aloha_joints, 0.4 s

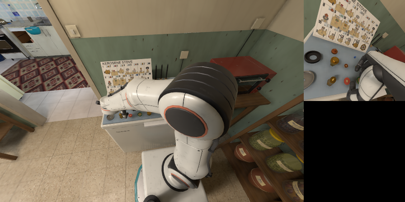R joints -47 7 126 -66 59 95, 466 249 72, 0 -1 -100, 87 -50 1, 25, tips 24 34 155, 24 99 156, 9 62 106, -14 57 94, -30 55 85. Torso joints 495. Base. Head -8 50. Camera 17 147 708, 64 -9 -77, -14 -99 0
[-0.818, 0.114, 2.204, -1.152, 1.023, 1.663, 0.18, 0.024, 0.034, 0.155, 0.024, 0.099, 0.156, 0.009, 0.062, 0.106, -0.014, 0.057, 0.094, -0.030, 0.055, 0.085, 0.495, 0.000, 0.000, 0.000, -0.141, 0.872]

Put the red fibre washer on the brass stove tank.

[-0.823, 0.162, 2.208, -1.164, 0.983, 1.734, 0.18, 0.024, 0.035, 0.155, 0.024, 0.099, 0.156, 0.009, 0.062, 0.106, -0.014, 0.057, 0.094, -0.030, 0.055, 0.084, 0.496, 0.000, 0.000, 0.000, -0.141, 0.872]
